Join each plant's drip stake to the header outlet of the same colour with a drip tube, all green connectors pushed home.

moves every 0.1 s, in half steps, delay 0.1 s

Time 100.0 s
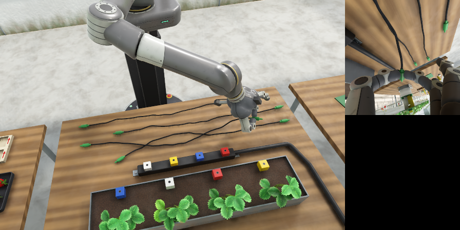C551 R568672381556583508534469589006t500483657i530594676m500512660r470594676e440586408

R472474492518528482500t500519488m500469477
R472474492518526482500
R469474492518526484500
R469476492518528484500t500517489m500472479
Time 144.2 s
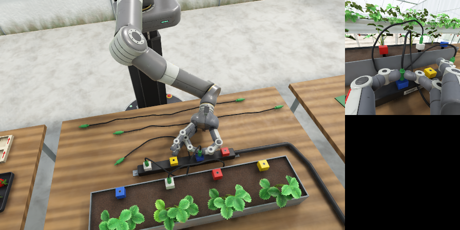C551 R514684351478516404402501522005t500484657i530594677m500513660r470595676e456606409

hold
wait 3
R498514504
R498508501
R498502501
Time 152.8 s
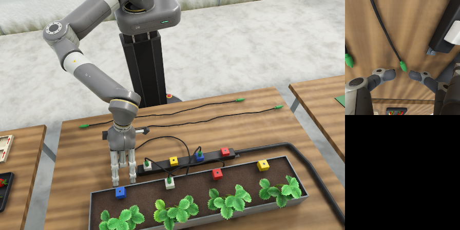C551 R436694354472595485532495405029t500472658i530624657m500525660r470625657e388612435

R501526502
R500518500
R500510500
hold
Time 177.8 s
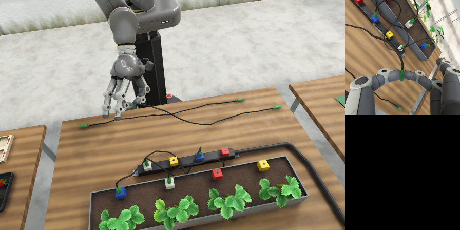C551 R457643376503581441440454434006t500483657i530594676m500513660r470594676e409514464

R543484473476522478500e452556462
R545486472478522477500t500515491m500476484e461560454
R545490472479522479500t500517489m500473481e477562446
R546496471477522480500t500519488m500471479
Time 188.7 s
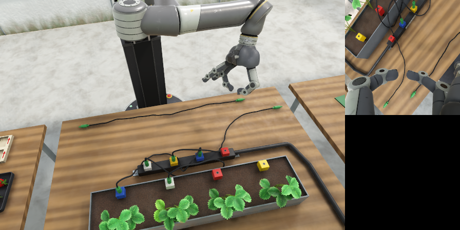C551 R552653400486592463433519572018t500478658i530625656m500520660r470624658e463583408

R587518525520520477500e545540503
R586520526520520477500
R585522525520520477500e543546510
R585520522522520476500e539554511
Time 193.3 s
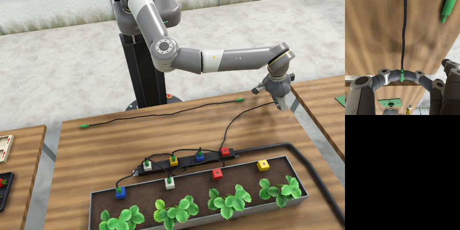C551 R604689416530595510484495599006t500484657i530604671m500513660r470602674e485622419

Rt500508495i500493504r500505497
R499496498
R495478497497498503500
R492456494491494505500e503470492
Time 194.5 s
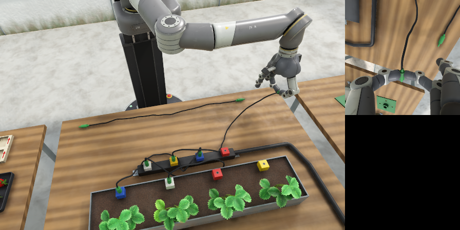C551 R598665408509598484461518590006t500484657i530594677m500513660r470607671e493600416

R479458463476480518500e507466502
R477460461474482519500e510468502
R479462460474482519500t500514491i500499500m500477485
R478466459474482519500t500516490m500475483
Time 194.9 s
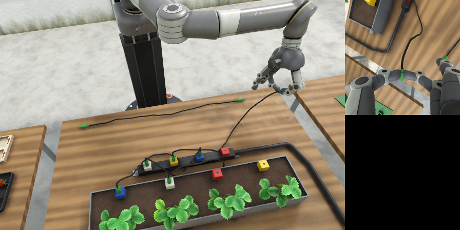C551 R592656399499594467445527579006t500484657i530594677m500513660r470607671e494591417

R475472456474482519500t500514491m500477485
R477470454473482518500m500478486
R475472453475482517500t500510494i500498501m500483490r500499501e488490495
R474476454476482518500m500484490e490496495
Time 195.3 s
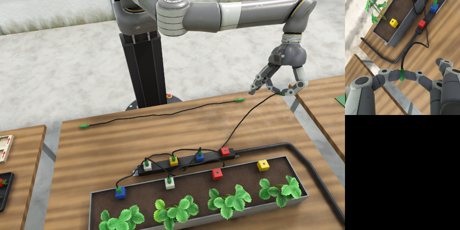C551 R587649389493585448430533564006t500484657i530593677m500513660r470607671e494585417

R474480451474482519500i500499500m500483490e488496495
R475480450473482518500m500484490e484496493
R474482448475482517500i500502499m500483490e479496491
R473486450476482518500t500512493m500480488r500501499e472502489
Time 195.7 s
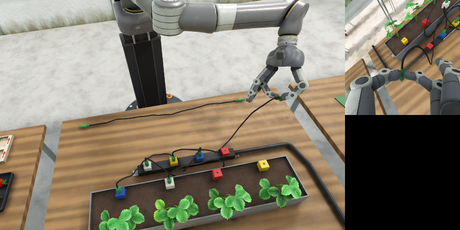C551 R582643377491572432418533546006t500484657i530592677m500513660r470606672e490585415

R473492447476482518500t500514491m500477485
R474496446473482518500t500516490i500501500m500475483r500500499
R474496446473482518500t500518488m500472480r500497502
R474498448475480517500i500501500m500471479r500495503
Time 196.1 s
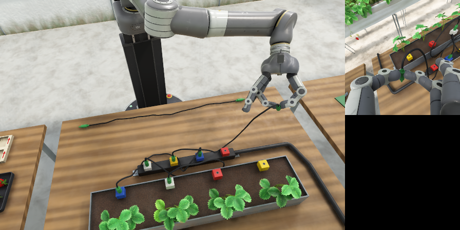C551 R576641365492557418408528528006t500484657i530594677m500513660r470606671e484585413

R473504444475482517500t500520487m500470478r500495503e465506490
R475510443476482518500r500498501e468512490
R476514444476480518500
R477516446473480518500m500469478r500499500
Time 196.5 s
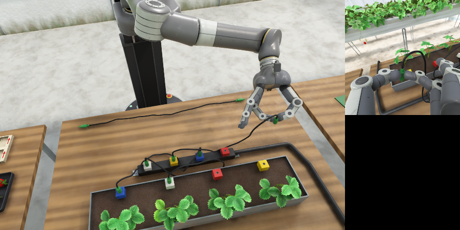C551 R571641352498539408402518510006t500484657i530595677m500513660r470601674e477586411

R480526446473480518500
R483534443476482515500r500498501
R486552446484488512500r500497501
R491564455491492505500
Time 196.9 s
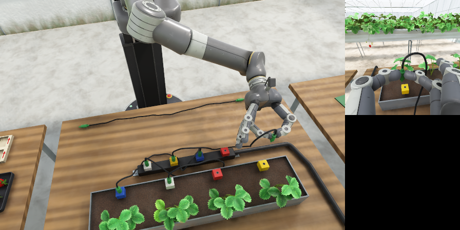C551 R567646340508521402400505493005t500484657i530595677m500513660r470600674e473587410

R498560473497496503500
R501546489r500497501
R500528500
R500512500t500518488i500499500m500471480r500497501
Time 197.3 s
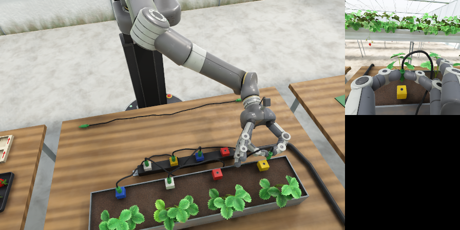C551 R566658333510517402401501490005t500484658i530595677m500513660r470597675e476593410

Rt500515490i500497501m500475484r500495502
Rt500512493i500495502m500480489r500493503
Rt500509495m500484492r500496502
Ri500499500m500483491r500500501
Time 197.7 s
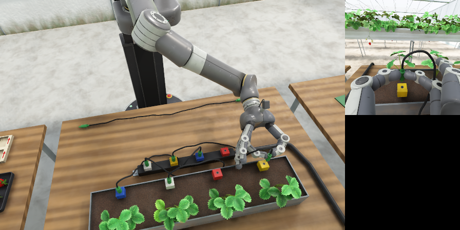C551 R566660333511517402401501490005t500484658i530592677m500513661r470591677e476594410

Ri500502499m500483490r500503499
R498502501
R497508500498500501500i500503499r500502498
R496514501
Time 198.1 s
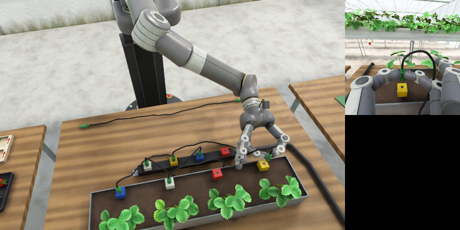C551 R566660333510517402401501490006t500484658i530592677m500513661r470592678e476594410

R498516501
R498514501
R500514500
R500514500
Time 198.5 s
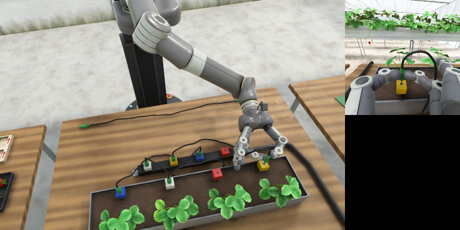C551 R565664333510517402401501490006t500484658i530593677m500513661r470593676e477596411

R500512500
R500512500
R500510500
R500512500t500511494i500501499m500482489r500501500
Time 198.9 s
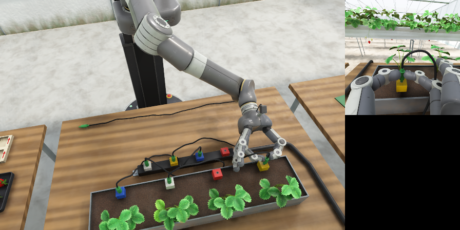C551 R565666333510516402401501490006t500484658i530593677m500513661r470593676e477598411

R500510500500500500500t500513493m500479487
R498508501t500515491m500476484
Rt500516490m500473482
Rt500518488m500471479
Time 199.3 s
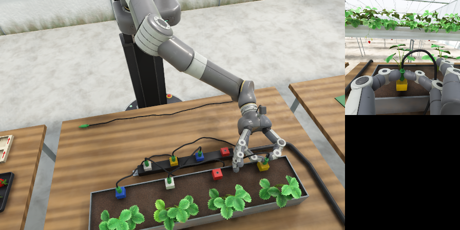C551 R565667333510516402401501490005t500484658i530594676m500513661r470594676e478599411

R500506500t500520487m500468476
R500510500
R500514500
R498518501
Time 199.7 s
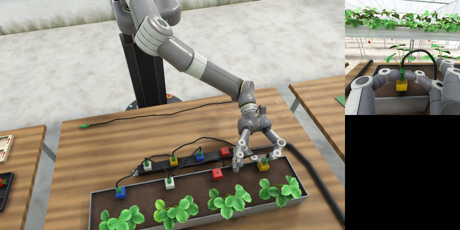C551 R565667333510516402401501490005t500484658i530594676m500513661r470594676e478599411

R498522501
R498526501
R498530501
R498530501
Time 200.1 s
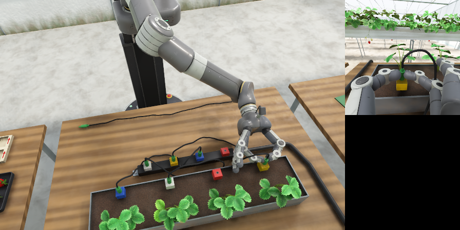C551 R565668333510515402401501490005t500484658i530594676m500513661r470594676e478600411

R497532503
R497536503
R497540505
hold
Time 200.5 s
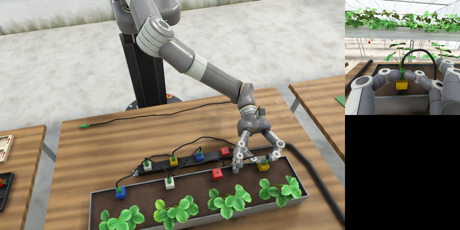C551 R565669333511514402401501490005t500484658i530594676m500513661r470594676e479601412

R498540504
R497536503
hold
hold
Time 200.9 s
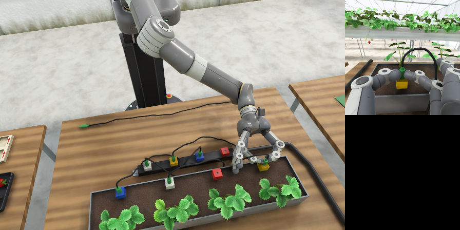C551 R565670333511514402401501489005t500484658i530594676m500513661r470594676e479602412

R497526503
R498516501
R497508500
R499500498
R499498498
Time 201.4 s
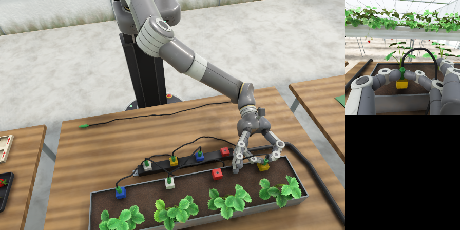C551 R565669333511516402401501489005t500484658i530594676m500513661r470594676e479601412

hold
Rt500517489i500498501m500471480r500498501
Rt500514491i500494503m500476484r500494503
Rt500512493m500479487
R498502501t500509495i500505498m500484490r500505498
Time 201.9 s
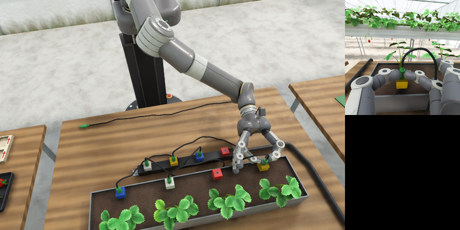C551 R565669333510516402401501490005t500484658i530592677m500513661r470592677e478600411

R497504503t500503498i500521490m500495496r500521489
Rt500493501i500531481m500508499r500523487
Rt500492501i500524484m500510499r500521487
Rt500491500i500516488m500510499r500518487
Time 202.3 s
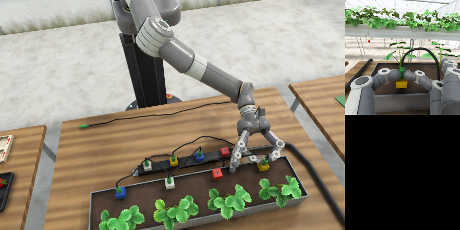C551 R565669334510516402401501490008t500483658i530609669m500513660r470607670e478600411

Rt500495499m500504500
R501500502t500499499
R501500504
R499498520e487502498
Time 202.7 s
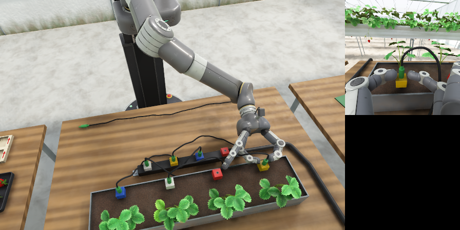C551 R565670334510516402401501490023t500475658i530624658m500522660r470624658e478600411

R496492538i500502498e480500496
R495476552e479494494
R494458558502500499500
R495442552514500501500
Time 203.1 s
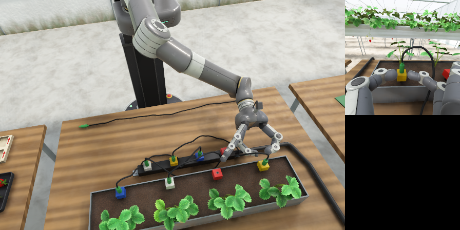C551 R564667341511517402401501489023t500476658i530623659m500522660r470625657e475600410

R495424541525500502500
R496416532531500502500
R498416523532500504500e465422499
R499426514527500503500e473438502
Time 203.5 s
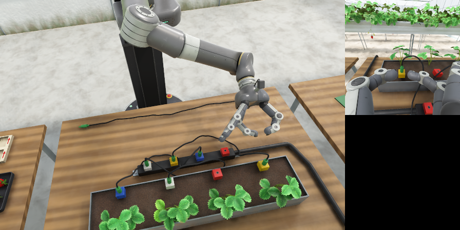C551 R563653351511532406401501489023t500476658i530623659m500522660r470625657e467587409

R499444508518502503500e484456503
R500470503510502502500
hold
hold
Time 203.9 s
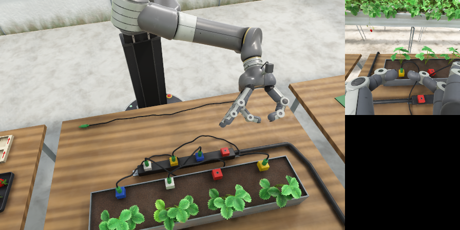C551 R563641354510546412401501490023t500476658i530623659m500522660r470625657e463576409

hold
R491492521500498500500i500502498
R481482543501496502500t500502499i500501499m500496498r500499501
R458478555505494506500t500502500i500502498m500498500r500500499e459466504
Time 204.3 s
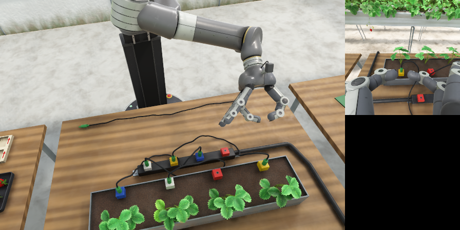C551 R562640355510546412401501489023t500476658i530623659m500522660r470625657e462576409

R437480559509488513500t500503499i500501499m500496498r500499501e434462506
R420484558512484516500t500499500i500503497m500501501r500501499e411458510
R410490551514482520500t500502499i500502498m500496499r500501499e401456517
R406496544515480521500t500500501i500505496m500501502r500503497e395460525
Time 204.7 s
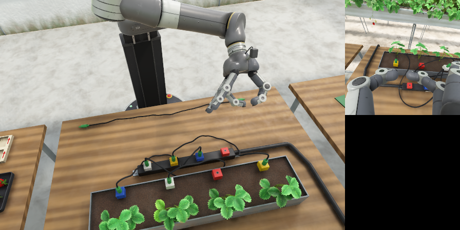C551 R549636368514552416402494480018t500478657i530621660m500519659r470622659e448567411

R403502541515478521500m500501501e388466533
R399504536517478523500i500503497r500504496e385472541
R398504532517480523500e384480547
R399508529515480521500r500504496
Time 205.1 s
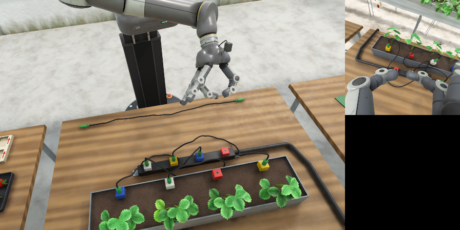C551 R528636377518563424409481463018t500478658i530625657m500519660r470622660e424560417

R399510526515478521500e392484564
R399512524515478521500e394490570
R399512521515480521500e402494573
R399514521515480521500e412496578
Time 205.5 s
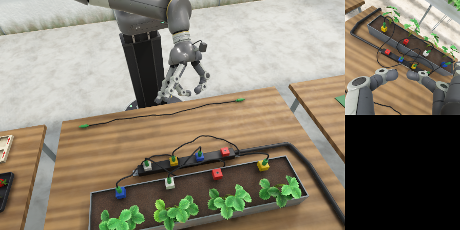C551 R506639383518574435420472447018t500478658i530624657m500520660r470622660e399557431

R399514518515480521500e422496581
R398516516515478521500e430500581
R400518515515478521500e440502578
R401520514517480523500e448502571
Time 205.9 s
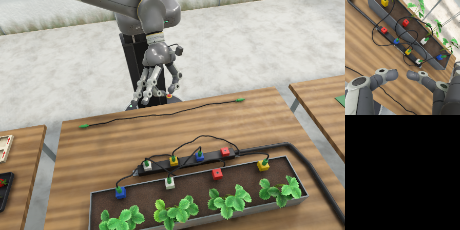C551 R483642388515583446435468431018t500478658i530624657m500520660r470622660e381557449

R400520512517480523500e458502568
R398522511515480521500e465502564
R401522511515480521500e472502556
R401524511515478521500e479504549
